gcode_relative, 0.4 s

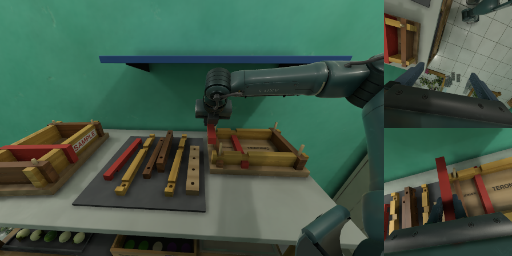R 518 -284 1012, 55 -27 -79, -45 -89 -1, 23. L 401 422 1156, 0 -1 -100, -94 34 0, 110. Base. Camera 113 -35 1239, 81 -34 -47, -39 -92 0

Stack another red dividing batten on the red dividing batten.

T1 G91 G1 X-29.3 Y-87.6 Z-10.7 A-0.1 B0.1 C1.0 S0.0
